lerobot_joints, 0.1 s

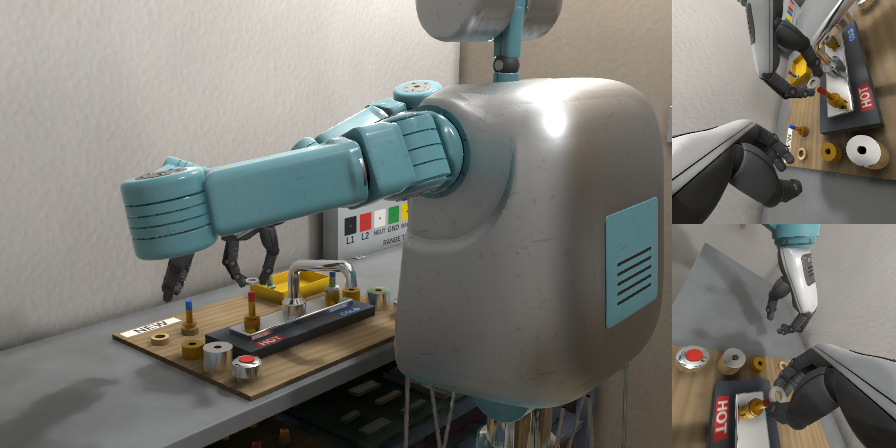R joints 99 0 -106 91 61 -51 60, 443 140 135, 0 0 -100, 70 72 -1, 18, tips 15 31 124, 23 65 126, 6 63 125. L joints 71 72 -75 120 61 -50 3, 477 289 143, 21 20 -96, -69 72 0, 22, tips 15 -28 124, 24 -65 125, 6 -65 125. Torso joints 356. Base. Camera -546 1053 546, 64 -73 -23, -75 -66 0
{"right_j1.pos": 98.6, "right_j2.pos": 0.0, "right_j3.pos": -105.9, "right_j4.pos": 91.1, "right_j5.pos": 60.6, "right_j6.pos": -51.0, "right_j7.pos": 60.1, "right_grip.pos": 19, "right_thumb_x.pos": 14.8, "right_thumb_y.pos": 30.9, "right_thumb_z.pos": 123.9, "right_index_x.pos": 23.1, "right_index_y.pos": 64.6, "right_index_z.pos": 125.5, "right_middle_x.pos": 6.2, "right_middle_y.pos": 63.3, "right_middle_z.pos": 125.1, "left_j1.pos": 71.2, "left_j2.pos": 72.2, "left_j3.pos": -74.9, "left_j4.pos": 120.1, "left_j5.pos": 61.1, "left_j6.pos": -50.3, "left_j7.pos": 2.6, "left_grip.pos": 23, "left_thumb_x.pos": 15.3, "left_thumb_y.pos": -28.4, "left_thumb_z.pos": 124.1, "left_index_x.pos": 23.7, "left_index_y.pos": -65.2, "left_index_z.pos": 125.4, "left_middle_x.pos": 5.8, "left_middle_y.pos": -65.4, "left_middle_z.pos": 124.7, "t1.pos": 355.5, "forward.pos": 0.0, "left.pos": 0.0, "turn_left.pos": 0.0}

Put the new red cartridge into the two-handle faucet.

{"right_j1.pos": 98.1, "right_j2.pos": -0.2, "right_j3.pos": -106.1, "right_j4.pos": 91.0, "right_j5.pos": 59.8, "right_j6.pos": -50.8, "right_j7.pos": 60.5, "right_grip.pos": 3, "right_thumb_x.pos": 15.7, "right_thumb_y.pos": 39.7, "right_thumb_z.pos": 121.7, "right_index_x.pos": 22.6, "right_index_y.pos": 59.7, "right_index_z.pos": 124.1, "right_middle_x.pos": 6.1, "right_middle_y.pos": 59.3, "right_middle_z.pos": 123.8, "left_j1.pos": 71.2, "left_j2.pos": 72.1, "left_j3.pos": -74.9, "left_j4.pos": 120.2, "left_j5.pos": 61.1, "left_j6.pos": -50.4, "left_j7.pos": 2.8, "left_grip.pos": 23, "left_thumb_x.pos": 15.5, "left_thumb_y.pos": -28.1, "left_thumb_z.pos": 124.2, "left_index_x.pos": 23.7, "left_index_y.pos": -64.6, "left_index_z.pos": 125.4, "left_middle_x.pos": 5.8, "left_middle_y.pos": -65.5, "left_middle_z.pos": 124.7, "t1.pos": 355.4, "forward.pos": 0.1, "left.pos": -0.2, "turn_left.pos": 0.0}
